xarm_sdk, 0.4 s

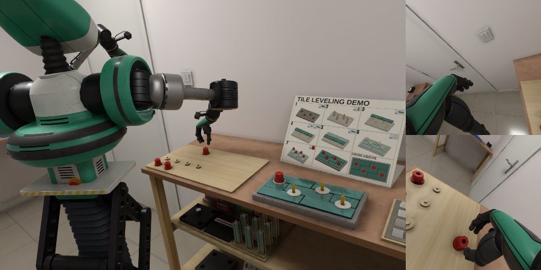R 562 -266 926, 0 1 -100, 66 76 1, 37, tips 15 21 124, 24 73 125, 7 73 125, -10 40 66, -22 39 59. L 548 61 1295, 0 0 -100, -100 0 0, 96, tips 15 12 123, 21 -106 124, 4 -106 125, -13 -107 122, -28 -104 102. Base. Camera -705 -555 1412, 92 21 -33, 18 -97 -13
right.set_servo_cartesian([562.5, -266.4, 926.1, 179.6, -0.6, 139.1])
right.set_gripper_position(330)
right.move_thumb(14.6, 20.6, 124.1)
right.move_index(23.8, 72.8, 125.0)
right.move_middle(6.8, 72.8, 125.1)
right.move_ring(-9.7, 40.0, 65.8)
right.move_little(-21.6, 39.1, 59.1)
left.set_servo_cartesian([547.8, 60.6, 1294.7, 180.0, 0.0, -90.0])
left.set_gripper_position(850)
left.move_thumb(15.1, 12.0, 123.1)
left.move_index(21.1, -105.7, 124.2)
left.move_middle(4.0, -106.2, 125.3)
left.move_ring(-12.5, -106.9, 121.5)
left.move_little(-28.1, -104.4, 102.2)
base.move(0.0, 0.0, 0.0)

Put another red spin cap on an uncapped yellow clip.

right.set_servo_cartesian([562.8, -267.2, 890.6, 179.3, -0.2, 139.6])
right.set_gripper_position(331)
right.move_thumb(14.7, 20.7, 124.1)
right.move_index(23.9, 73.3, 125.1)
right.move_ring(-9.8, 40.1, 65.4)
right.move_little(-21.4, 39.1, 59.1)
left.set_servo_cartesian([548.1, 60.5, 1294.7, 179.9, 0.0, -90.0])
base.move(0.2, 0.1, 0.0)
